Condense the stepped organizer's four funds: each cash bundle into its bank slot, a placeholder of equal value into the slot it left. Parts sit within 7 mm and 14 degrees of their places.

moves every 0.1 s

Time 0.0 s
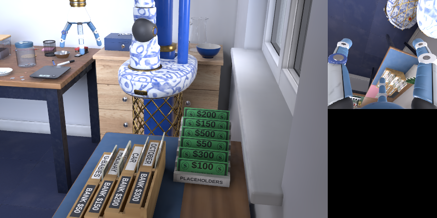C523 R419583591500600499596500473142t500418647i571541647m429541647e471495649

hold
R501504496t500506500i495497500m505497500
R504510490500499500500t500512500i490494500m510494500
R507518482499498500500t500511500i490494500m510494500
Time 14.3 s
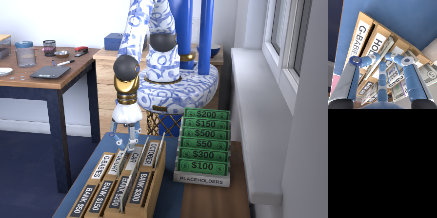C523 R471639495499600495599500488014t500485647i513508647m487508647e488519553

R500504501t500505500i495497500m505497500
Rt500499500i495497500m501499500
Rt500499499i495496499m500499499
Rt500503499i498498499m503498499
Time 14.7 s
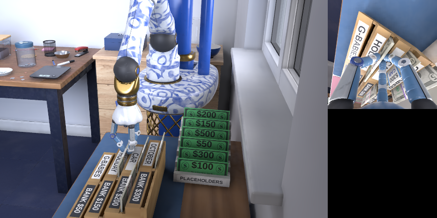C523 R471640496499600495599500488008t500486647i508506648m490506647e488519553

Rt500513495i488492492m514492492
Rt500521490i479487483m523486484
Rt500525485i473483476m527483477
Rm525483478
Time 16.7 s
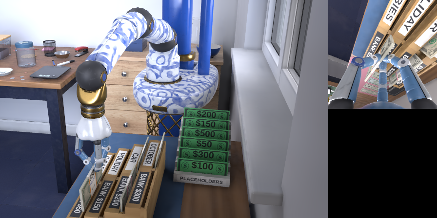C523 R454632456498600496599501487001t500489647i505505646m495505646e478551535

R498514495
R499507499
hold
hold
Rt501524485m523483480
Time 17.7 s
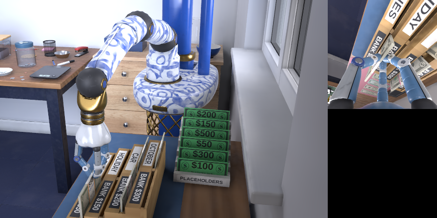C523 R453636454497600494599502487001t500489647i505505646m495505645e478553534

R500505501
R500505500
R501506500
R501505500t501524484i477481479m523482480
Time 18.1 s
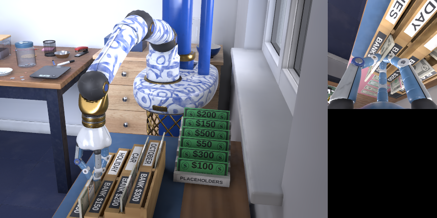C523 R453639455496600492599503487001t500489647i505505646m495505645e479553534

R500505500
R500505500
R500505500
R500505500
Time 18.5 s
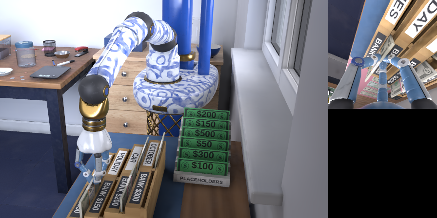C523 R453641455496600492599503487001t500489646i505505646m495505645e479554533

R500505500
R500505500
R500505501
R499505500
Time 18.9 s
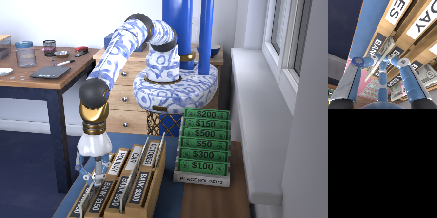C523 R453644455496600492599503487001t500489646i505505646m495505645e479555533

R499505500
R500505500t501525484m522482480
hold
hold
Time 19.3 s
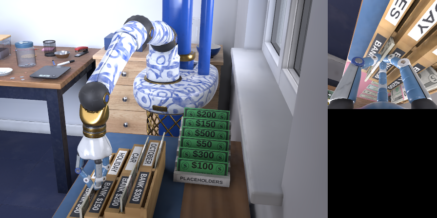C523 R453646455496600492599503487001t500489646i505505646m495505645e478556533

R500500500
hold
Rt501519489i482486486m517486487
Rt500507497i494495496m506495496
R500499500t500499500i501500500m499500500
Rt500499500i501500500m499500500
Rt500499499i501500499m499501499
Rt500499499i502501499m498501499
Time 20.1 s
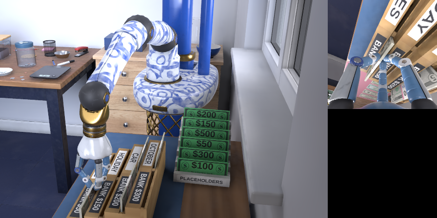C523 R453645455496600492599503487006t500486647i507506646m493506646e478556533

Rt500495499i506503500m494503500
Rt500491500i511505501m491504501
R500495500t500493500i509504501m492503501
R500486501t500498500
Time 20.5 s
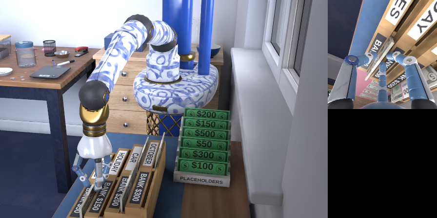C523 R453645454496600492599503487022t500478646i516510646m485510646e478556533

R505478507i502500500m497501500
R515474518e514461511
R524475528501500499500
R529479535
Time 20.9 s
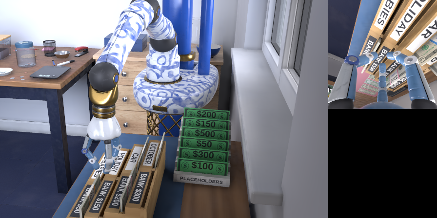C523 R459635461496600492599503487025t500479646i518510647m483511646e483541538

R531484538502500499500
R532487539502500499500
R532488539
R533489540502500499500
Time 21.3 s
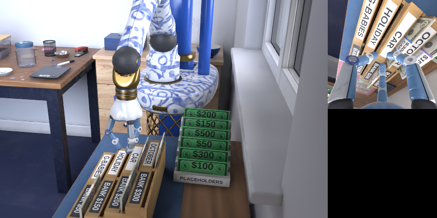C523 R472629478497600493599502487025t500479646i518510647m482511646e491523549

R531490537
R527492533502500499500
R521496526
R513501516501500499500
